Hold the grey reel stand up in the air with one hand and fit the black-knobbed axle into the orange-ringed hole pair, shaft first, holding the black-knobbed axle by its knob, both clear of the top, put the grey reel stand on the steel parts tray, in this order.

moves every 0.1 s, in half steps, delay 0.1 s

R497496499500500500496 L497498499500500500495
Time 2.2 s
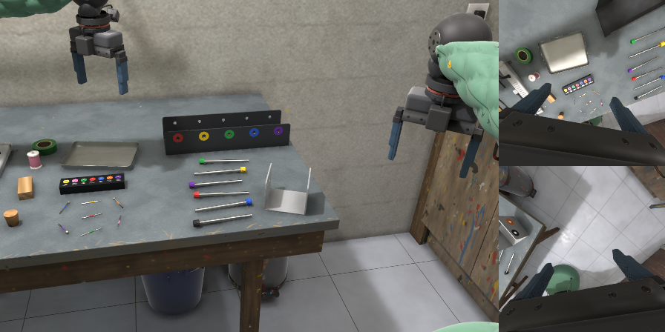C531 R583604425500600500589500455110e583572301 L421603501500600500590500455110e298563475

R485500499500502500500 L511500496
R462508500500508500488 L530506490500498500487
R435518501500514500500 L557514482500494500500
R412526503502518499492 L581522476500492500491
R398528504501520497500 L596526473500492500500e597504523
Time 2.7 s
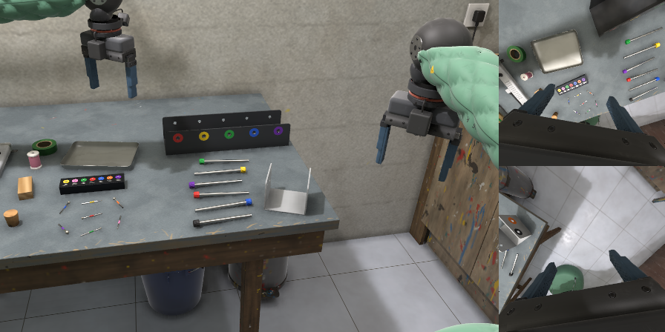C531 R574607426500600500586500449090e583573301 L430605498500600500591500458089e304564477

R391530504499522498492 L602528471500492500491e602500520
R387532503500524500500e497498535 L603526468501490497500e605500516
R389532503503522501492e496496537 L601526469501490497490
R385530504502522499500 L603526468501490497500
R387532503500524500492 L604528470500492500491
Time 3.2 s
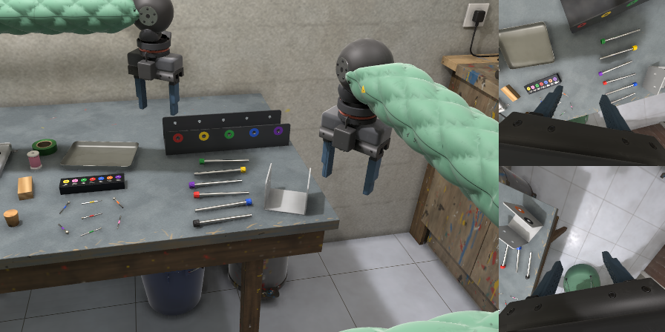C531 R547616427502600501574500433074e582573305 L457612491500600500594500465069e328563481

R389532505500524500500 L604528470500492500500e615514502
R389532505500522500492 L604526470500492500491e618512497
R391532504502522499500 L602524471501490497500e610516494
R387532503502522499492 L604526470501490497491e615522490
R387532503502522499500 L604528470501490497500e616522485
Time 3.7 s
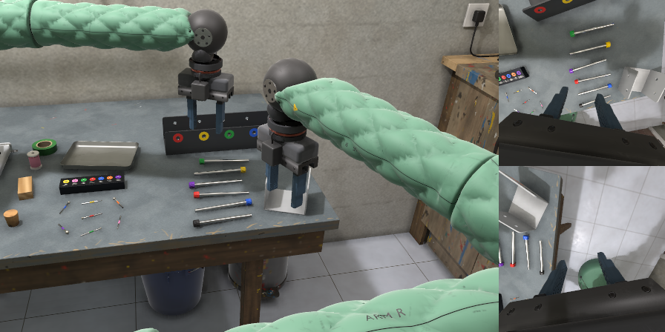C531 R519625428503600501559499419050e581572317 L484620484500600500596500473043e355565481

R387532503500524500492 L604528470502492499493e620522480
R387532503501524502500 L604528470502492499500e616526475
R391532504501522502495 L600528470499492498495e613528471
R401528502502520499500 L582534474499492498500
R414524502502518499500 L559540482
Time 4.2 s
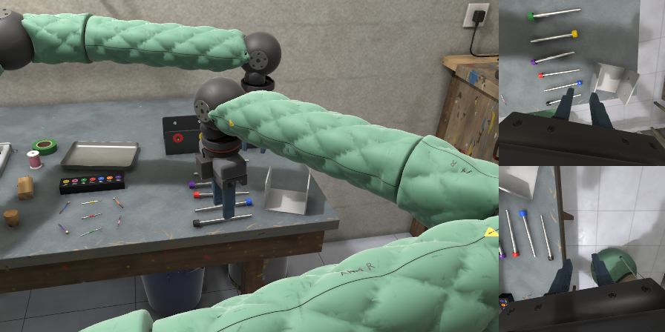C531 R491634429503600501542499409037e576572335 L511628477499600499598500480030e382568476

R430518501500514500500 L533542491
R452510502500508500497e486502539 L511534496501498497500
R468506500500506500500 L499526498
R483502500 L496512499
R491500499 L497504499
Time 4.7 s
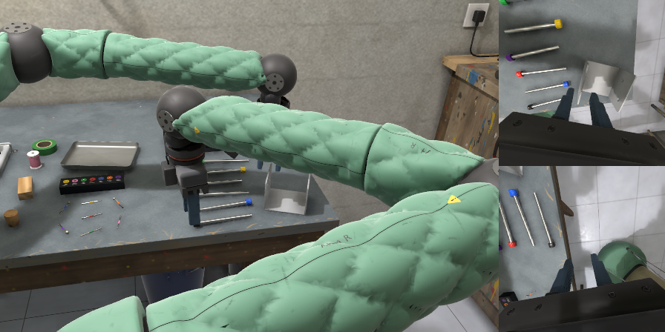C531 R478638429504600501532499405034e572571348 L517638475500600500599500483030e391574474

hold
hold
hold
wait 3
R497496499
R495494498 L497494499
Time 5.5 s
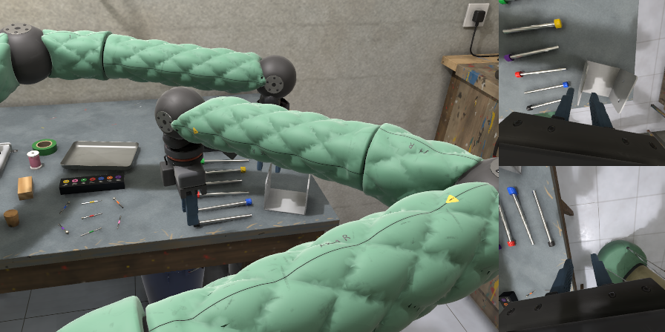C531 R478638429504600501532500405034e571571349 L517638475500600500599500483030e390575474

L495492498
hold
hold
hold
L498516501
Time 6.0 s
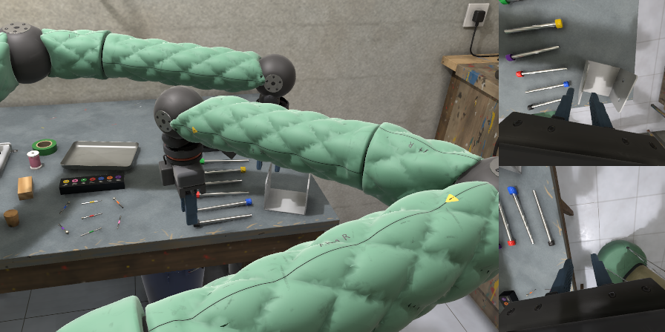C531 R478638429504600501532500405034e571571349 L517638475500600500599500483030e390574474

L498532501501502502500
L498544501e518530496
L497542499e516528497
L497532499
L497522499
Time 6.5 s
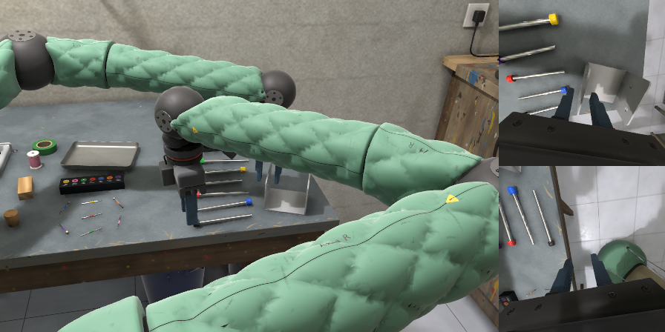C531 R478638429503600501532500405034e571571349 L517647475499600500598501482030e391578474

L497510499
L497506499
hold
L497500499500500500470
hold
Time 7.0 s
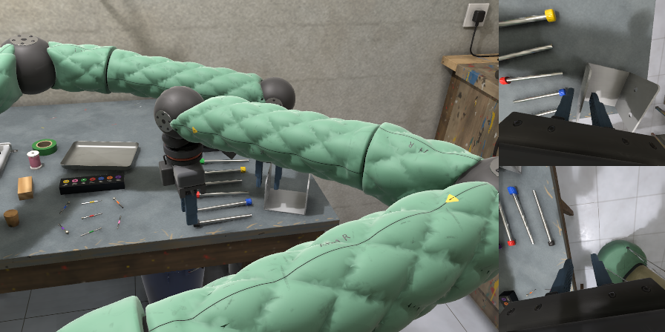C531 R478638429504600501532500405034e571571349 L517650475499600500598501482030e391580474

hold
hold
hold
hold
L497472499
L496444499
